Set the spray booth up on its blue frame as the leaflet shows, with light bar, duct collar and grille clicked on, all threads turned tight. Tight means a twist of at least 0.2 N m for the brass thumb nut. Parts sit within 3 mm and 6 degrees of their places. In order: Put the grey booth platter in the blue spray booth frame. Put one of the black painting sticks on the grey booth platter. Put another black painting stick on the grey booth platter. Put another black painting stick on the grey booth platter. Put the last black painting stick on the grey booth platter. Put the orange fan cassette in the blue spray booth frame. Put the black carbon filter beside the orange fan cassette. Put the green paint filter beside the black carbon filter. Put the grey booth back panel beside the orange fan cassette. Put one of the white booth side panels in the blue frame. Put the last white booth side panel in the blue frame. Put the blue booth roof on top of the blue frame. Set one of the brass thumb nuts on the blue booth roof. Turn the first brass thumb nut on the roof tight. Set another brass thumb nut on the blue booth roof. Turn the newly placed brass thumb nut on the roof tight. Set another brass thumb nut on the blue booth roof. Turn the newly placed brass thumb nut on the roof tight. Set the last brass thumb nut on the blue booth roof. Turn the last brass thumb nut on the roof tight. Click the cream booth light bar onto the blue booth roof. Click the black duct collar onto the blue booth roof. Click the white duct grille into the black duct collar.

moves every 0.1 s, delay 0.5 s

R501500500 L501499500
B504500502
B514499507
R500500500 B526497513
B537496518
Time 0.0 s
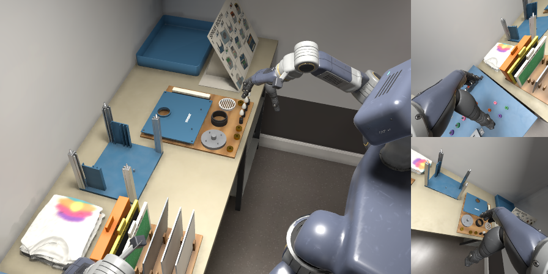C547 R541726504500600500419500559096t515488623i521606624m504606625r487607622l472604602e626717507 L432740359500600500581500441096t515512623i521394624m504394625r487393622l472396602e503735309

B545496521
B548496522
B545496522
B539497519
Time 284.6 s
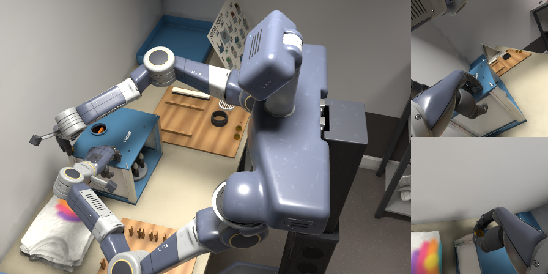C547 R386758484499600500447500585011t516534624i524556624m506566626r490543556l478542551e466692504 L425762469513591540471542414034t515478624i521429625m504429625r488428621l473427609e455737367

Rt499519493
Rt499509497i499498499m500491497
Rt501500500i500501500m500500501
Rt500499500i500502500m500502500 Lm500504499
Rt500498499i500503500m500503499
Rt500496500i500504500m500503499
Rt500491500i500511500m500507499r500498502l500499502 Lm500504500
R501499501i500513501m501505500r500499504l500499503
Rt499494501i500511501m501500500r500497505l501498506
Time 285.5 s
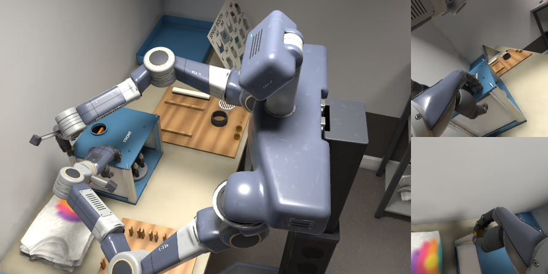C547 R386758483499600500447500584014t516533624i524557624m505568627r490543556l478542551e466692504 L425762469513591540471542414034t515478624i521429625m504429625r488428621l473427609e455737367

Ri500504501r500499506l501499504
Ri500499500l500501503
Rm500499500r500501503l500500502
Rr500500502
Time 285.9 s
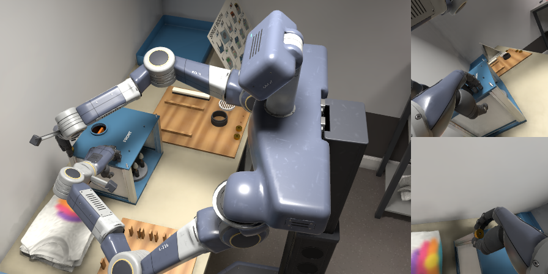C547 R386758484500600500447500585030t516525624i524568624m506574626r490541558l478541553e466692504 L425762469513591540471542414034t515478624i521429625m504429625r488428621l473427609e455737367

Rr500500502
Rr500500502l501500501
Lm500504501
Rl500499501
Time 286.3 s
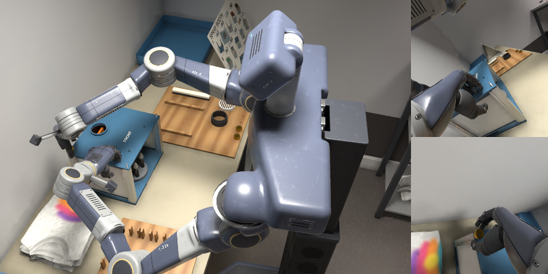C547 R386758484500600500447500585033t515522625i524570625m506571626r490540565l478540558e466692504 L425762469513591540471542414034t515478624i521429625m504429625r488428621l473427609e455737367

R501500500l500499501
R502500501500488499500
R503501503500468499500
R503500505500456500500e521497543
R502500503500453500500e523498539
R501500501499455500500
R501499499499458500500e518506525 Lm500503500
R500499500499464501500
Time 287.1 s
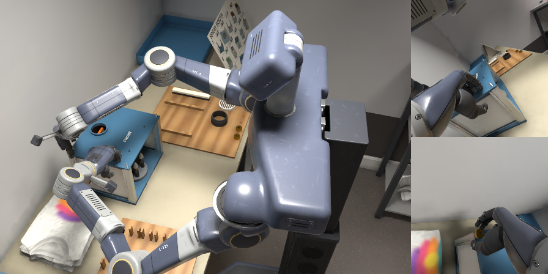C547 R386758483501600500435500576033t515522625i524570625m506571626r490540566l479539560e469692511 L425762468513591540471542414034t515478624i521429625m504428626r488428621l473427609e455737367

R500499500499479501500e506506508 Le499498502
hold
Lm500502500
Rt500506500i500496501m500494500
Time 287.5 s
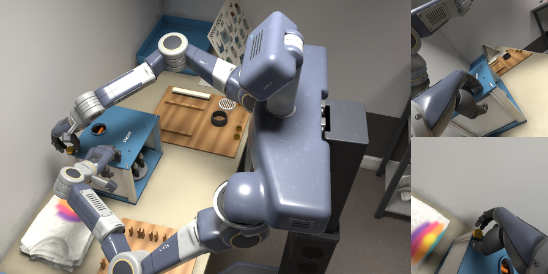C547 R387759485501600500402501517033t515523625i524570625m506571626r490540566l479539560e478692525 L425762469513591540471542414034t515478624i521429625m504429626r488428621l473427609e455737367

Rt500509500i500492501m500491500
Rt501515496i499494498m500492497r500500499l500500499
Rt500500499i500495499m500496499r499500500l501500500
Rt501512497i499493499m500494498r500500499l500500499
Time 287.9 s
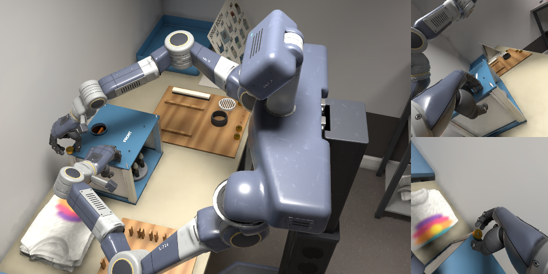C547 R387758485500600500400500491033t515523625i524570625m506571626r490540566l479539560e479693528 L425762469513591540471542414034t515478624i521429625m504429625r488428621l473427609e454736367

Rt503530488i498484495m499485494r500500497l500501498
Rt506546475i496477490m499478488l501500497
Rt505539481i497482492m499482491r500500497l501501497
R500499501500502501500t506536483i497484494m502484493r500500497
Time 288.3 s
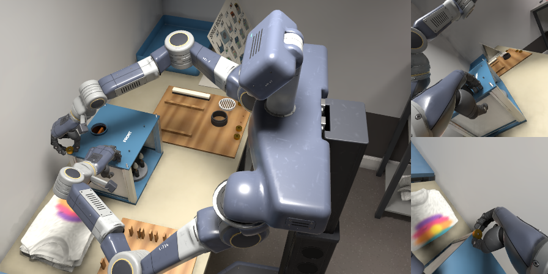C547 R387759485500600500400500491019t515529624i524564625m506564625r490540566l479539559e480693528 L425762469513591540471542414034t515478624i521429625m504429625r488428621l473427609e454736367

R499499501500509500500t506539480i497481492m505483492r500500497l500500498
R499499500500516500500t505543476i496479491m501481490r500500497l500500498
R499499499501519500500t505541478i496479491r500500497l500500498 Lm500502501
R500499500501519500500t505537481i496482492m500483491l500501498
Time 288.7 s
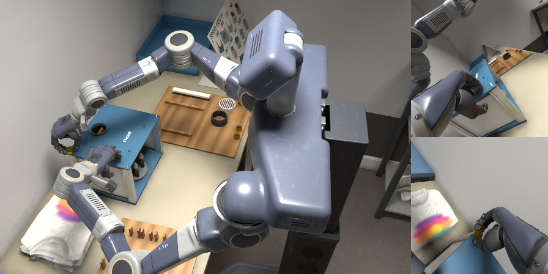C547 R387759484501600500400501491013t514532623i523560624m501560623r490540563l479539557e479694528 L425762469513591540471542414034t515478624i521429625m504429625r488428621l473427609e454736367

R499499501500519500500t506534485i497485494m506486493r500501498l500501498e491492487
R499499502500519500500t506531486i497486494l500501498 Lm500503501
R499499501501520500500t506531487i497487495m503485494r500501498
R500499501501520500500t506528488i497488495m500487494r499501499l500501499
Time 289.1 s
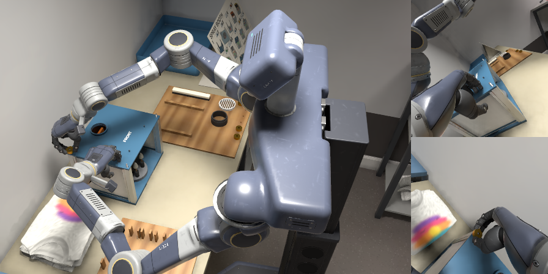C547 R387759484500600500400500507013t514532623i524560625m502561624r490540560l479540554e478692525 L425762469513591540471542414034t515478624i521429625m504429625r488428621l473427609e454736367

R500499501500520500500t508527490i497490496m499487494r499501499
R500500502500519500500t510524491i497491496m499487494r500502499
R500499502500519500500i497492497m500485494
R501499502501520500500t511526491i497491497m500485494e490499480
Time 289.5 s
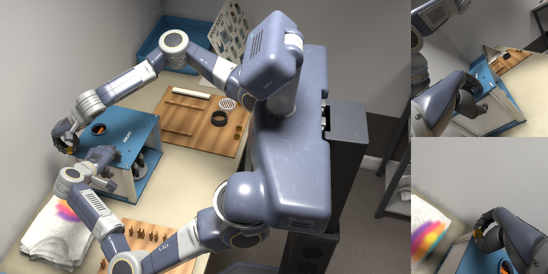C547 R387759484500600500406500535014t512531623i525559625m506563625r490541557l478541552e474689520 L425762468513591540471542414034t515478624i521429625m504428625r488428621l473427609e454736367

R501499503501520500500t512530488i497489496m499482492
R502500503500520499500t506530486i497488495m499480490 Lm500504500
R502500504500520500500t504529487i497490495m499479490
R503500504500518500500t504530487i497489496m499477490
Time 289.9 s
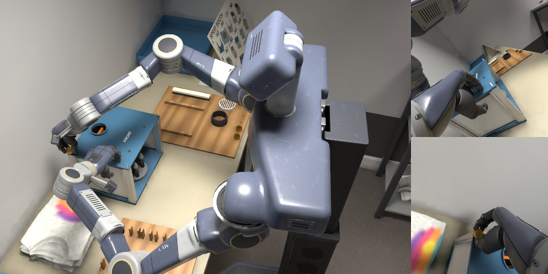C547 R387759484500600500420500560015t509531623i525558624m506564625r490543556l478542551e470690514 L425762468513591540471542414034t515478624i521429625m504428626r488428621l473427609e454736367

R503499504500511499500i497490496 Lm500505499
Rt507529488
Rt507527489i498493497m500481492
Rt507524491i498494498m500482493
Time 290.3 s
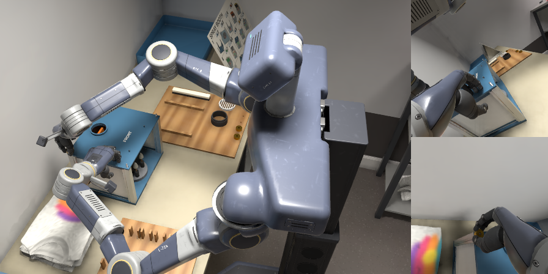C547 R386759483500600500440500580012t516534623i524556624m507566625r490543556l478542551e466691506 L424762468513591540471542414035t515478624i521429625m504428626r488428621l473427609e454736367

Rt506522492i498495498m499483494
R504500504t505520493i498496498m498484494
R502499501500500500500t505517494i498496498m499485494
Lm500506499
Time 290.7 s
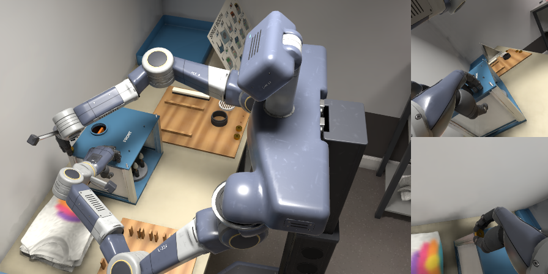C547 R386759483500600500451500587012t515534624i524555624m507566626r490543556l478542551e465691503 L424762468513591540471542414035t515478624i521429625m504428625r488428621l473427609e454736367

Rt501515495m500484494
Rt497511496i499496499
Lm499505500
Rt497507498i499498499m499491497
Rt500501500i500500499m500498500
R503500501t500499500i500502500m500501500
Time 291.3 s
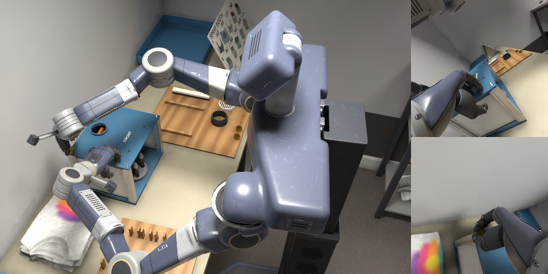C547 R386758484500600500450500587007t521538623i523555624m507566626r490543556l478542551e465691503 L425762469513591540471542414034t515478624i521429625m504428625r488428621l473427609e454736367

Rt500498500i500503500m500502500 Lm500505500
Rt500497500i500504500m500503499
Rt499493500i500508500m500505499r500499501l500499501
Rt496488501i500512501m500505499r500499502
Rt494487501i500511501m500501500r500498506l501498505
Rt495493501i500505501r500499504l501499503
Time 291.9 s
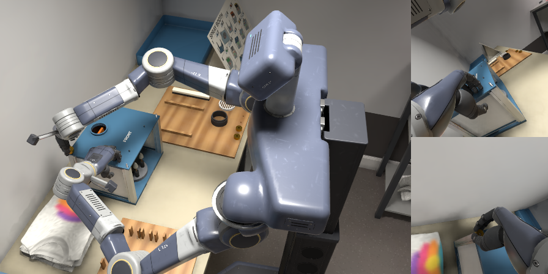C547 R386758483500600500451500587011t521536623i524557624m507568627r490543556l478542551e465691502 L425762468513591540471542414034t515478624i521429625m503428625r488428621l473427609e454736367

Rr500499507l501499506 Lm501504501
hold
Rr500499503l500499504
Rr500500502
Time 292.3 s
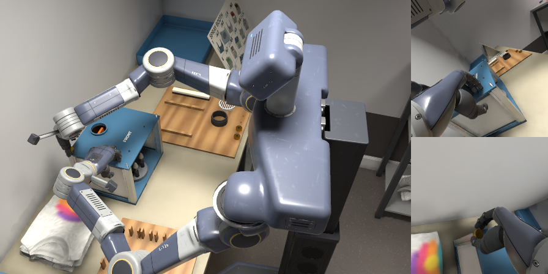C547 R386758484500600500451500587031t518525624i524570625m507573626r490542558l478540553e465692503 L425762469513591540471542414034t515478624i521429625m503429625r488428621l473427609e454736367

hold
hold
Lm500504500
R501500501500497500500
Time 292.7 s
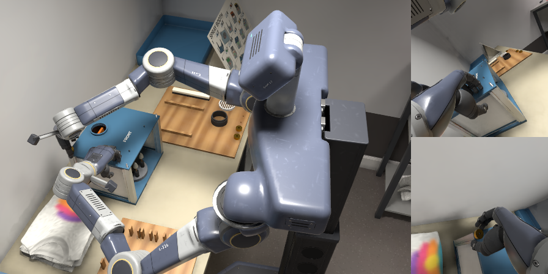C547 R386758484500600500451500587033t515523624i524570625m507571626r491540565l479539559e465692502 L425762468513591540471542414034t515478624i521429625m504429626r488428621l473427609e454736367

R502500502500480500500 Lm500504499
R503500503500461500500e517494540
R503500503500452500500
R503499502500453500500e521500537
R501499500500471501500
R500499499499490501500
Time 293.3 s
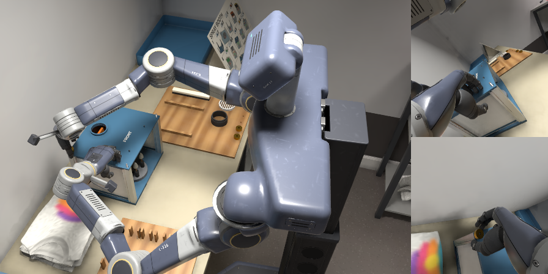C547 R386759484500600500445500584033t515523624i524570625m507571626r491541566l479539560e467691507 L425762468513591540471542414034t515478624i521429625m504429626r488428621l473427609e454736367

R500500498499498500500
Rt500504500i500496500m499495499
R501499500t500511500i500489500m499494499 Lm499504501
Ri500495500m500494500
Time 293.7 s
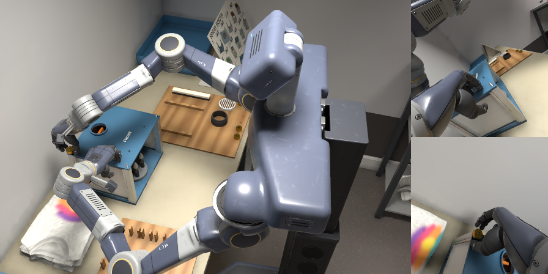C547 R387759485501600501406500533033t515523624i524570625m507571626r491541566l479539560e475690522 L425762469513591540471542414034t515478624i521429625m504429625r488428621l473427609e454737367

Rt500505500i500494500m500495500
Rt500501500i500498500m500499500
Rt502519493i498489496m500491496r500500498l500501499
Rt504537482i497481492m499483491r500500497l501500497 Lm501503500
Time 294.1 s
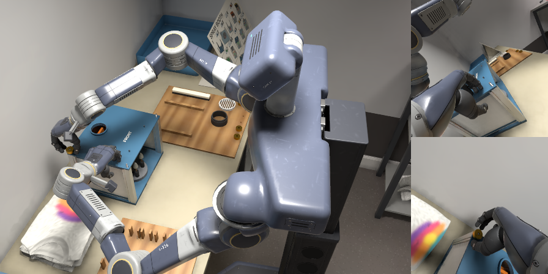C547 R387759484500600500404500529028t515525624i524568625m506568625r491541566l479539560e475690522 L425762469513591540471542414034t515478624i521429625m504429625r488428621l473427609e454737367

Rt506543477i496479491m499480490l501500497
R500499501500501500500t506542477m499480490r499500497l501500497
R500499501500507500500t506543476i495478491m499479490r499500497l501500497
R500499501500514500500t506541477i497479491r500500497
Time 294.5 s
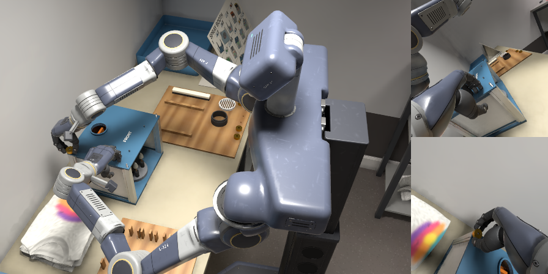C547 R387758484500600500404500529018t515530625i524561625m506565625r491541566l479539559e475690522 L425762468513591540471542414034t515478624i521429625m503429625r488428621l473427609e454736367

R500499503501517500500t507538480i499479491m500480491r500500497l500500498 Lm500503500
R501499504501518500500t509536483i501481492m503482492l500500498
R500499503500518500500t508532486i498484494m503485494r500501497e490499484
R500499503500518500500t508528488i498486495m502487494l500501498 Lm500504500
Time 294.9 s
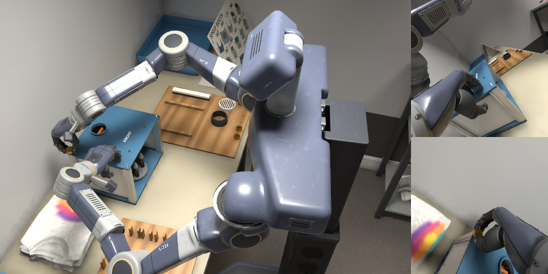C547 R387759484500600499406500533015t513532624i521561625m505565625r490540562l479539556e475690522 L425762468513591540471542414034t515478624i521429625m504429625r488428621l473427609e454736367

R500499502501517500500t509525490i496490496m501488495
R500499502501517500500t510521493i496492497m500490496r500501498
R501500503500518500500t511518494i497493497m500490496l500501499
R501500503500518500500t513518494r499501499
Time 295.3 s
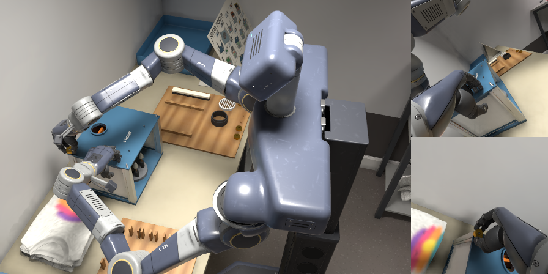C547 R387759484500600500417500555013t511533624i525559625m505564625r490540559l479539553e471690516 L425762468513591540471542414034t515478624i521429625m504428625r488428621l473427609e454736367

R502499503500518500500t514520494r499502499l500501500e491502480
R502499503501517499500t513525491i497491497m499486494l500501500
R503499504501511499500t504530486i497487495m499480491r500501500
R505500504500505499500t498526487i497487494m499478489
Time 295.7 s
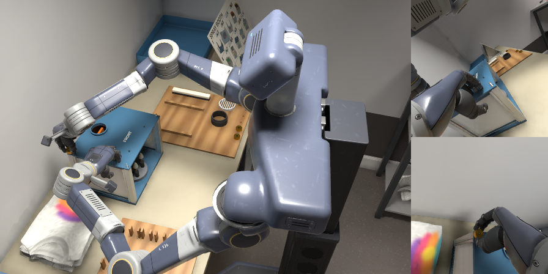C547 R387759484500600500433500574015t508532624i524559625m506565625r490542556l478540551e468691510 L425762468513591540471542414034t515478624i521429625m504428625r488428621l473427609e455736367

Rt495520490i498488495m499478489 Lm499505499
Rt494517492m499485494 Lm499506499
Rt493514494i498489496m498488495 Lm499505500
Rt492510496i498490497m499489496
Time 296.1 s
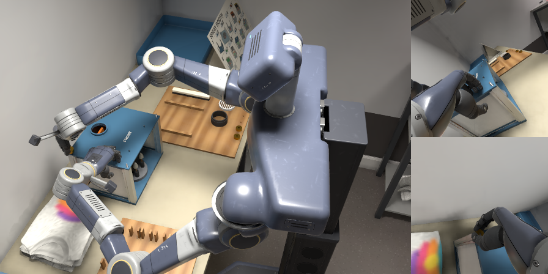C547 R386759484500600500450500587002t524543621i523555624m506565625r490543556l478542551e465692503 L424762468513591540471542414035t515478624i521429625m504427625r488428621l473427609e454737367

R502499500500500500500t491504499i498493498m499491497
Ri498492498
Rt492505498 Lm500505500
Ri499493497m500491496
